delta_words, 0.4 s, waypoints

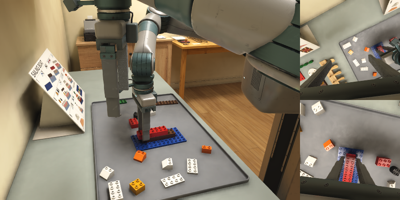R -23 450 678, 0 100 0, -31 0 95, 43. L -70 204 456, 0 100 0, 4 0 100, 128. Camera 1295, 0 42 91, 100 0 0

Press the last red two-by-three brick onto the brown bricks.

R up 20 away 5 tipaway 0 open 1 L right 1 up 1 tipaway 0
